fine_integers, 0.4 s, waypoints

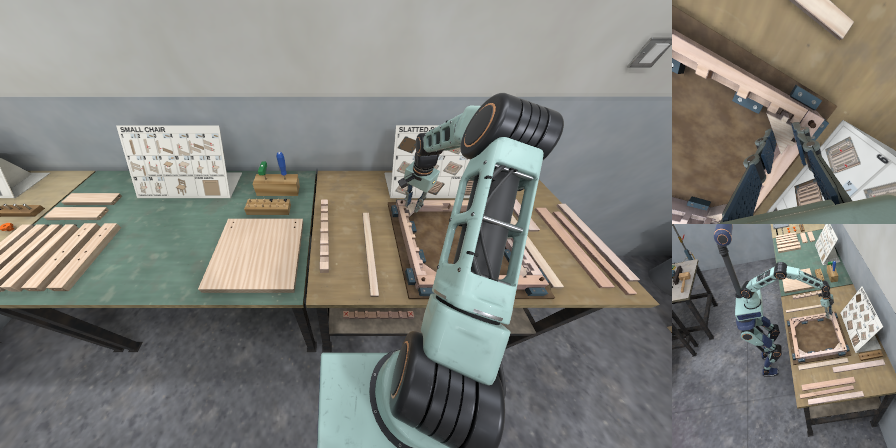R 643 -171 71, 11 -11 -99, 71 71 1, 30. Base. Head 0 49. Camera -2 135 689, 66 0 -75, 0 -100 0
64253,-17146,7099,11426,27683,-819,2999,0,0,0,-6,8514

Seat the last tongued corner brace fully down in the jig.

64260,-17135,6995,11422,27782,-888,4524,1,23,0,-14,8490
